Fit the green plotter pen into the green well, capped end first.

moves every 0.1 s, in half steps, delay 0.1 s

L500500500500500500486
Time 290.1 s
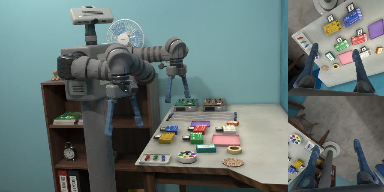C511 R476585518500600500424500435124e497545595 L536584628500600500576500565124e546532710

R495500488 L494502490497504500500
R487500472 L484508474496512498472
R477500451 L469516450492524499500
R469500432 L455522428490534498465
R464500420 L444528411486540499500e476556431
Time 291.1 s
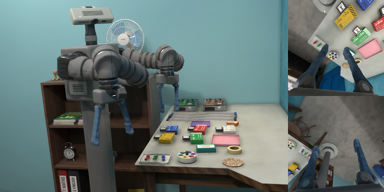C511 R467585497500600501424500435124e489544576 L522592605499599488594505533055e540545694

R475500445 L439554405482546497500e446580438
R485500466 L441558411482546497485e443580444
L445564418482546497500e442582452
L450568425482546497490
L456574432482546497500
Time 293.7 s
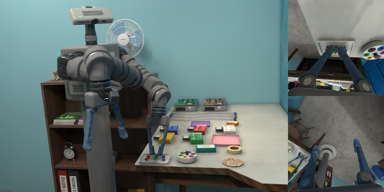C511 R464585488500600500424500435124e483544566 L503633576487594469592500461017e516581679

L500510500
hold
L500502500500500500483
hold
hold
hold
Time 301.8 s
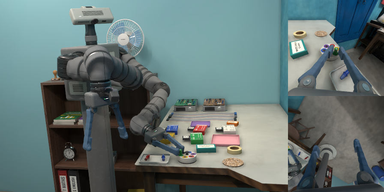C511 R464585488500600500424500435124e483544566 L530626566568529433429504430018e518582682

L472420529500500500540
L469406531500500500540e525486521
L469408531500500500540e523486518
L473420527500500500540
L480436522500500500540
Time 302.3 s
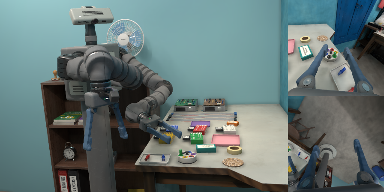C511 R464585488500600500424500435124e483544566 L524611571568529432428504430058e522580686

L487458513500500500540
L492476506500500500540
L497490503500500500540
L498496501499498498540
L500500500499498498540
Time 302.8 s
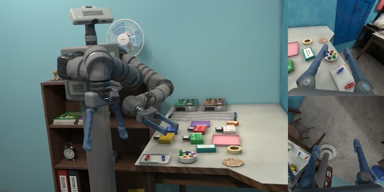C511 R464585488500600500424500435124e483544566 L522604573567529432428504430058e524579687

L500500500500500500540
L500500500500500500540
L500500500500500500540
L500500500500500500526
hold
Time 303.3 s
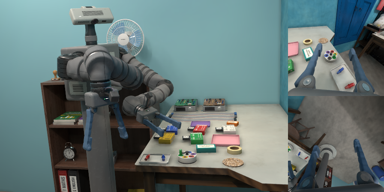C511 R464585488500600500424500435124e483544566 L522604574568529433429504430100e523579687

hold
hold
hold
hold
hold
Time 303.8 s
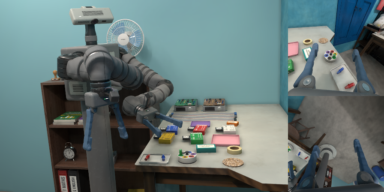C511 R464585488500600500424500435124e483544566 L522604574568529432429504430124e523579687

hold
hold
hold
hold
hold
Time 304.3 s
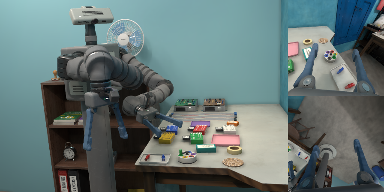C511 R464585488500600500424500435124e483544566 L522604574568529432429504430124e523579687

done
